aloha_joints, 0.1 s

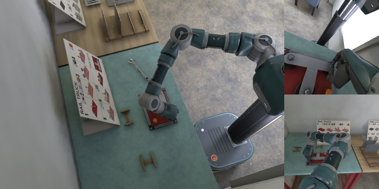R joints 89 31 -107 80 124 -89 -119, 479 -96 50, 1 -1 -100, -95 30 -2, 1, tips 17 35 105, 18 57 107, 7 44 68, -10 40 61, -21 40 55. Torso joints 718. Base. Camera 731 291 1245, -12 -40 -91, -96 29 0
[1.547, 0.548, -1.866, 1.398, 2.169, -1.554, -2.076, 0.01, 0.017, 0.035, 0.105, 0.018, 0.057, 0.107, 0.007, 0.044, 0.068, -0.010, 0.040, 0.061, -0.021, 0.040, 0.055, 0.718, 0.000, 0.000, 0.000]

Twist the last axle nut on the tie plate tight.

[1.553, 0.688, -1.865, 1.501, 2.237, -1.293, -1.718, 0.00, 0.018, 0.041, 0.102, 0.020, 0.049, 0.103, 0.007, 0.044, 0.066, -0.010, 0.040, 0.058, -0.021, 0.040, 0.053, 0.716, 0.000, 0.000, 0.000]
